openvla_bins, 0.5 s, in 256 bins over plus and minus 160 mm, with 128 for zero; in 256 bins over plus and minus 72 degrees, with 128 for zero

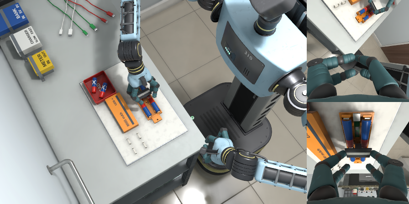R -30 -24 1395, 22 68 70, 86 -47 19, 52, tips 19 -33 131, 19 35 131, -19 28 131, -19 -28 130. L 188 136 1248, -33 -22 92, 22 -96 -15, 0, tips 1 -1 132, 19 -13 106, -19 -12 106, -19 12 105. Base. Camera 1340, -1 -39 -92

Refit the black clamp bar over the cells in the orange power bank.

130 131 132 128 128 128 82 128 135 126 128 117 125 128 117 126 128 140 126 128 128 128 128 128 128 0 128 128 128 128 128 128 128 128 128 128 128 128 128 128 128
